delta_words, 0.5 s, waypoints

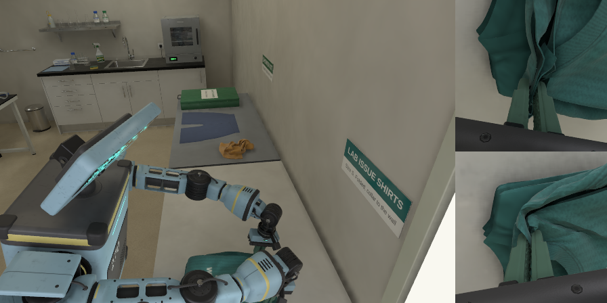R 108 951 609, -26 97 3, -96 -25 -15, 4. L 89 954 802, -25 96 -9, -96 -26 -11, 7. Base. Camera 1042, -2 50 87, 100 3 0

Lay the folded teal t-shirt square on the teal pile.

R right 4 away 1 tipaway 1 tipright 2 open 26 L right 4 up 1 away 1 tipright 3 open 32 B500500500
